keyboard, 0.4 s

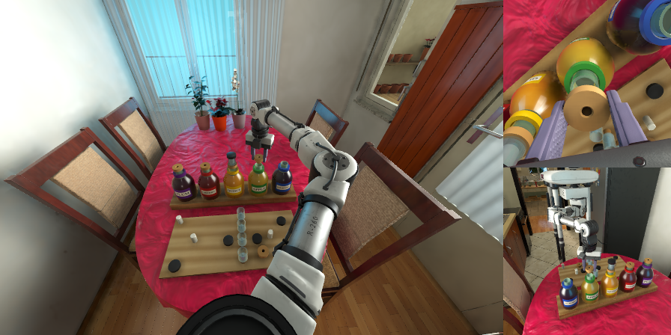R 34 458 612, 0 100 0, 93 0 -36, 42. Base. Head -11 40. Camera 1468, 0 64 77, 100 0 0

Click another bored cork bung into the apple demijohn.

> f7 w2 x22
